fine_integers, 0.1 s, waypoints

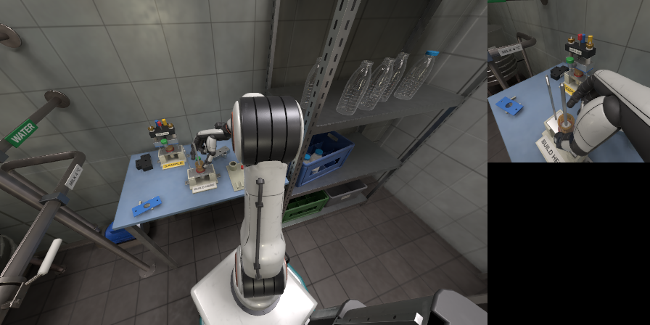R 558 -94 934, -7 58 -81, 99 12 0, 40, tips 21 24 176, 22 109 178, 9 62 105, -14 57 93, -30 55 85. Base. Camera 4 102 1461, 54 -46 -70, -65 -76 0
55759,-9444,93374,-17328,-19653,-5629,4005,2096,2413,17645,2155,10926,17832,900,6171,10494,-1428,5748,9332,-3022,5516,8462,0,0,0

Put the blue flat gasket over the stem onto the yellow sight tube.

55808,-9140,98607,-17274,-19675,-5645,7097,2142,159,17649,2153,13167,17835,899,6173,10507,-1435,5761,9265,-2979,5510,8487,1,9,0
